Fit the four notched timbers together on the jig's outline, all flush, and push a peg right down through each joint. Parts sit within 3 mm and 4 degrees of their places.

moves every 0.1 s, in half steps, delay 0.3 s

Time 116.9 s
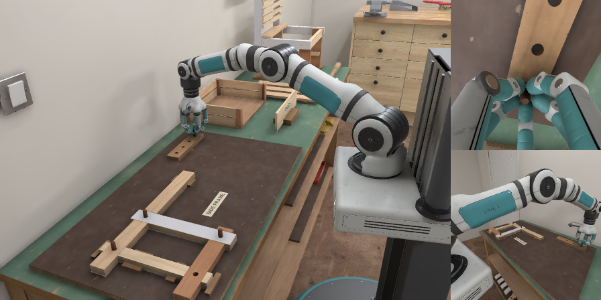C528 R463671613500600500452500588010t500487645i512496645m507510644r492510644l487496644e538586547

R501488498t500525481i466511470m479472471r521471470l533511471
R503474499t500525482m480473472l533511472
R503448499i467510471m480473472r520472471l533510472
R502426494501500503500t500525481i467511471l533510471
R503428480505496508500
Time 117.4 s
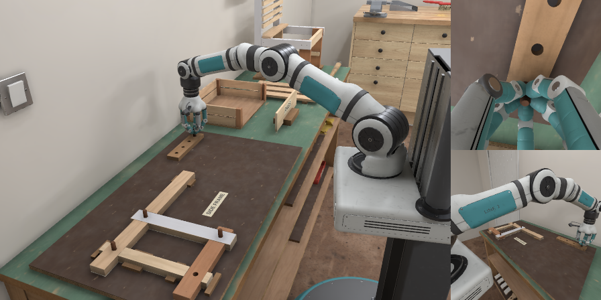C528 R463670613500600500452500588005t500489645i510497644m506508644r494508644l489497644e538586547

R505440463512494515500
R508460450515492518500
R508482439517490519500
R506496436517488519500
R508498433518488521500
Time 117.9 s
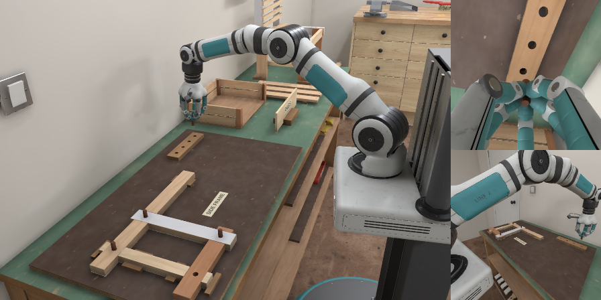C528 R464654608492599506450490586005t500489645i510497644m506508644r494508644l489497644e544571541

R511500419519486524500
R514500405519482524500
R514500392518480526500m482473473
R514500381520478527500
R514502375516476521500
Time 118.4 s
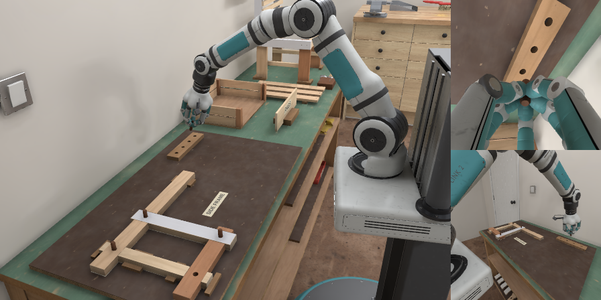C528 R465653588470593521444465575005t500489645i510497644m506508644r494508644l489497644e556549524

R513502373507476511500
R510500374501476503500
R510500374498476499500
R510500374497476497500
R510498374497476497500
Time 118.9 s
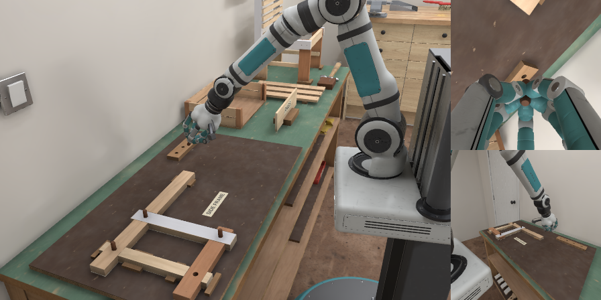C528 R467653555449583524438445556005t500489645i510497644m506508644r494508644l489497644e570537507

R511498372497476497500i467510471r520473472l533509471
R511500372497474497500
R510500374499474497500
R510498374496474499500
R511498372496474499500
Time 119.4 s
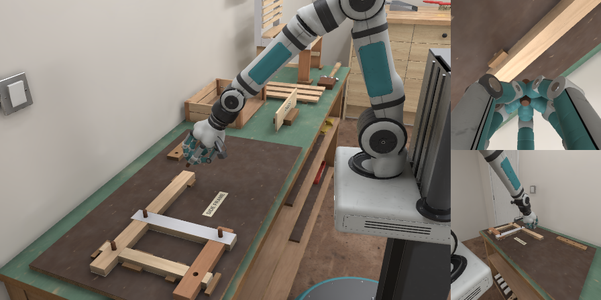C528 R470653519446584511426447541005t500489645i510497644m506508644r494508644l489497644e578533498

R510500374496474499500
R508498373495474496500
R508498373497476490500
R509498371501476481500
R507498371505474470500
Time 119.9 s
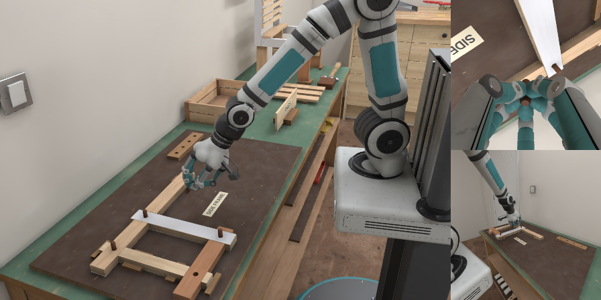C528 R472653484446584497417449523005t500489645i510497644m506508644r494508644l490497644e582532492

R504498372507474462500
R504498374510476461500
R504502378513478460500
R506510389514480461500
R503526416514484469500
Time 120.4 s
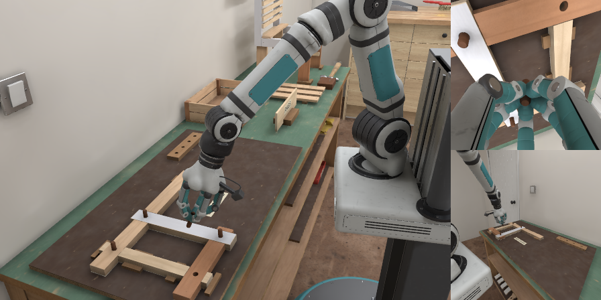C528 R475653448470595491405470500005t500489645i510497644m506508644r494508644l490497644e574535484

R502548448509488480500
R503550475504494489500
R503534492
R502516501
hold
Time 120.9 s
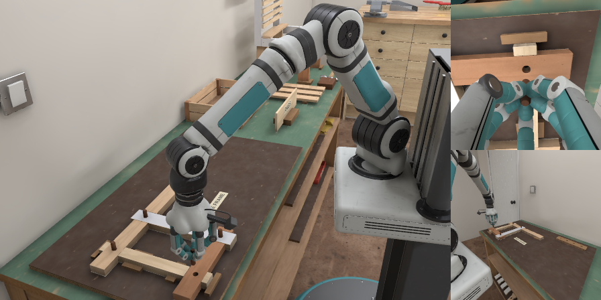C528 R476662425499600500401499484005t500489645i510497644m506508644r494508644l490497644e556546468

R501500503
hold
hold
hold
hold
R503498503i467509470m481474474l533509471
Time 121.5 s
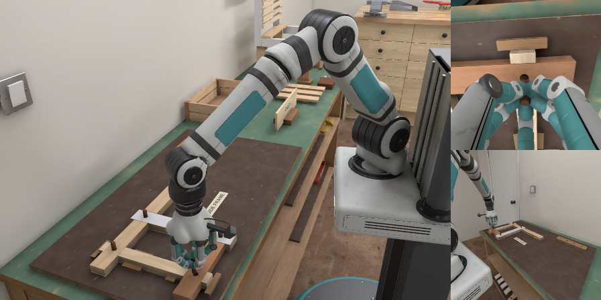C528 R476665425500600500401500484005t500489645i510497644m506508644r494508644l490497644e553548467

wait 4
R505502504
R505506504
R504506501
R502508501i467509471m482474474r520474473
R502510501
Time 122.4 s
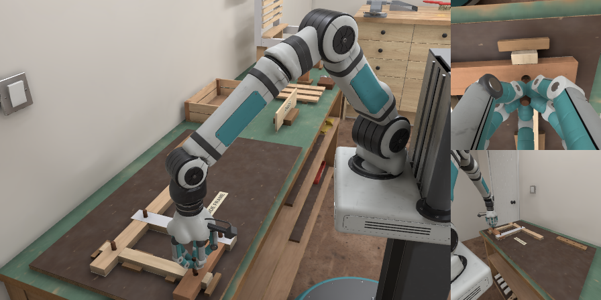C528 R477666425499600500401500484005t500489645i510497644m506508644r494508644l490496644e553548467

R502510501
R502508501
R502508501
R501508503
R501508503
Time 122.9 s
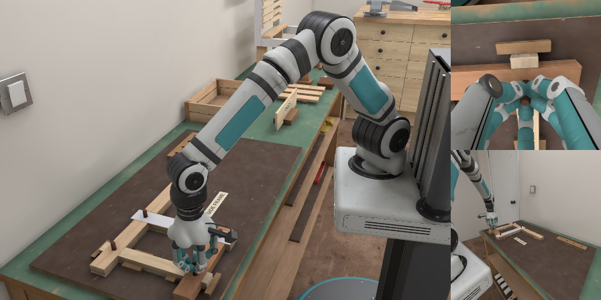C528 R477669425500600500401500484005t500489645i510497644m506508644r494508644l490496644e552549466

R502508501
R502508501
R502508501
R502508501
hold
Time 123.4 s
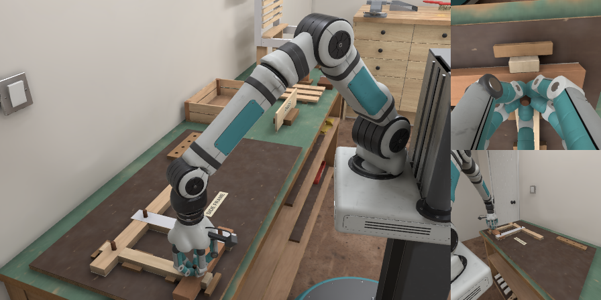C528 R477672425500600500401500484005t500489645i510497644m506508644r494508644l490496644e551550466

hold
R503504503t500517489i477506483m487482485r514482484l523506483
R503502503t500504498i494502497m497495497r504495497l506502497
R504500501t500499500i501500500m501500500r500501500l499500500
hold
Rt500500499i500500499m500500499r500500499
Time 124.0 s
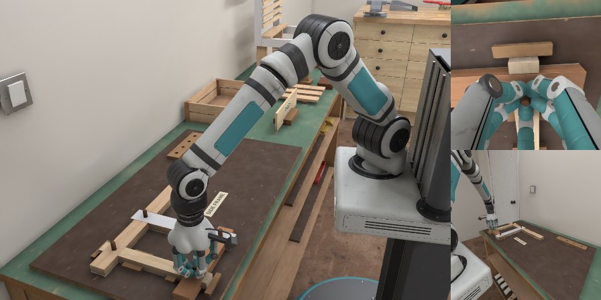C528 R476672425499600500401499484005t500489645i510497644m506508644r494509644l489496644e550551465

R501500503t500500499i500500499m500500499r500500499l500500499
R501492503t500497499i503499499m501503499r498502499l497499499
R504480501t500491500i509497500m505508500r494507500l491497500
R504450501t500486501i514495501m508512501r491511501l487495501
R506420502499500502500t500486502i514495502m509512502r491512502l486495502
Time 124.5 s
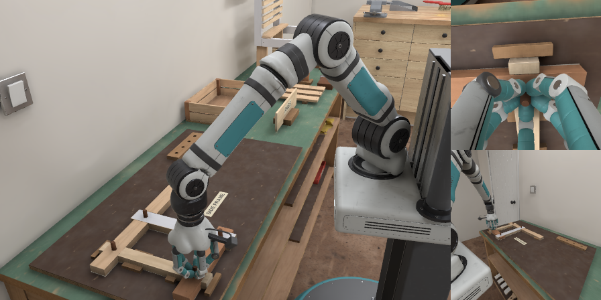C528 R477672425499600500401500484010t500487645i512496645m508510644r493511645l487496645e550551465

R516392510495500509500t500487502i513496502m508511502r492511502l487496502
R528380517489500517500t500489501i512496501m507510501r493510501l488496501
R542396524487500525500t500489500i511496501m507510501r493510501l488496501
R552422527483500530500t500489500i511496500m507510500r493510500l488496500
R557440531482500532500t500489500i511496500m507510500r493510500l489496500
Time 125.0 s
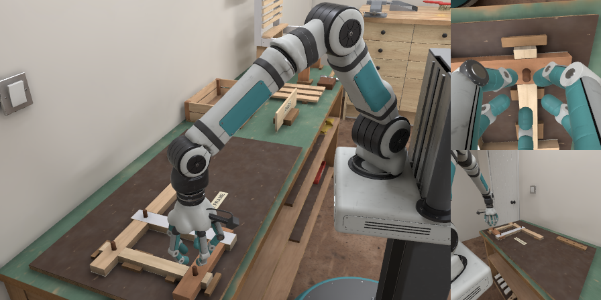C528 R478656426496600499401496484042t500470646i528491646m517523646r483523646l472491646e559544470

R562462535481500535500t500489500i511497500m507510500r493510500l489497500
R565480537480500537500i508498500l493498500
R563490536480500537500
R559498532481498535500
R540502523487498523500
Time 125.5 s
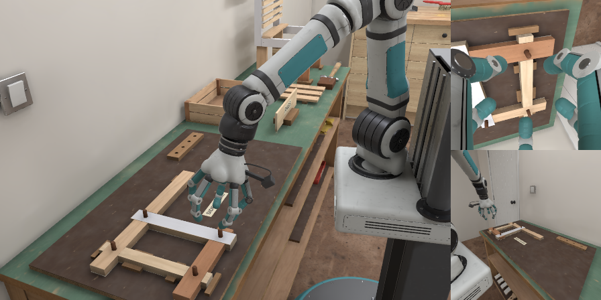C528 R491636433468593483407465487078t500453647i544485647m527538646r473538646l455485646e591531488

R521500512495500507500
R505500504
hold
hold
R501498503
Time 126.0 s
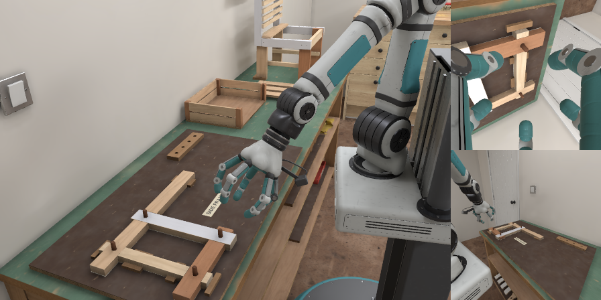C528 R503634439446579470419442493086t500449647i548484647m530542646r470541647l452484646e613531500

hold
hold
hold
hold
hold
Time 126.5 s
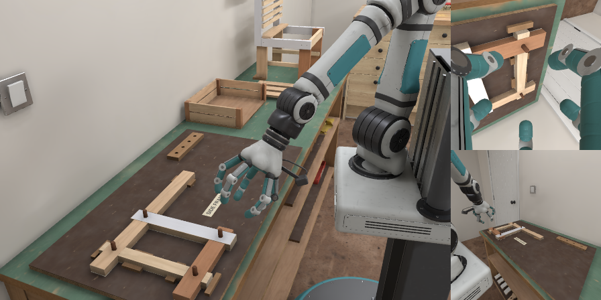C528 R503634439446579471419442493087t500449647i548484647m530542646r470541647l452484646e613531500

hold
hold
hold
hold
hold
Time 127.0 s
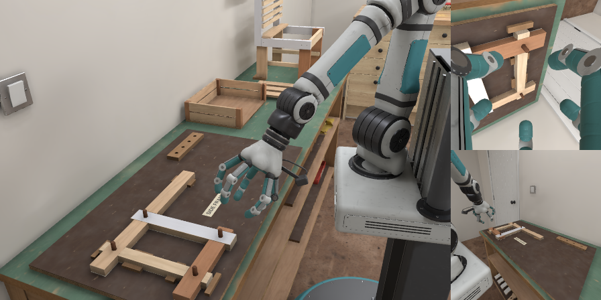C528 R503634439446579471419442493087t500449647i548484647m530542646r470541647l452484646e613531500

done
